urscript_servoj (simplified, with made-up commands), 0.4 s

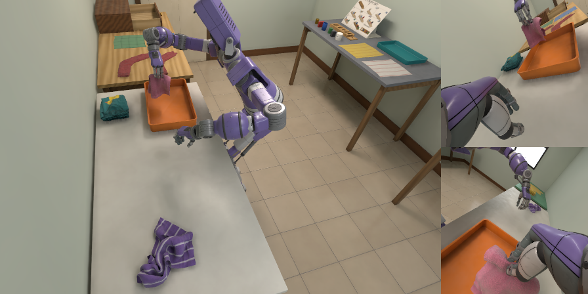R joints 108 49 -53 102 109 -88 -36, 477 -132 227, -1 0 -100, 0 100 0, 0, tips 15 34 125, 22 50 126, 3 50 127, -12 47 121. L joints 78 99 -57 114 129 -42 -53, 428 334 121, 11 -14 -98, -63 75 -18, 25, tips 14 -27 125, 21 -67 125, 4 -67 125, -13 -68 122. Torso joints 343. Base. Camera 571 1256 1034, -23 -66 -71, -96 28 5
right: servoj([1.8926, 0.8480, -0.9265, 1.7716, 1.9097, -1.5383, -0.6210])
right: rq_move(254)
right: set_thumb([0.015, 0.034, 0.125])
right: set_index([0.022, 0.050, 0.126])
right: set_middle([0.003, 0.050, 0.127])
right: set_ring([-0.012, 0.047, 0.121])
left: servoj([1.3655, 1.7297, -0.9974, 1.9971, 2.2437, -0.7269, -0.9285])
left: rq_move(188)
left: set_thumb([0.014, -0.027, 0.125])
left: set_index([0.021, -0.067, 0.125])
left: set_middle([0.004, -0.067, 0.125])
left: set_ring([-0.013, -0.068, 0.122])
set_torso([0.343])
set_base([0.000, 0.000, 0.0000])

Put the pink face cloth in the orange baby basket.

right: servoj([1.8935, 0.8464, -0.9272, 1.7709, 1.9087, -1.5385, -0.6199])
right: rq_move(255)
right: set_thumb([0.020, 0.070, 0.108])
right: set_index([0.019, 0.030, 0.115])
right: set_middle([0.005, 0.037, 0.120])
right: set_ring([-0.012, 0.048, 0.121])
left: servoj([1.3656, 1.7291, -0.9982, 1.9948, 2.2457, -0.7277, -0.9311])
left: rq_move(187)
left: set_thumb([0.015, -0.027, 0.125])
left: set_middle([0.004, -0.067, 0.126])
set_base([0.002, -0.010, 0.0000])
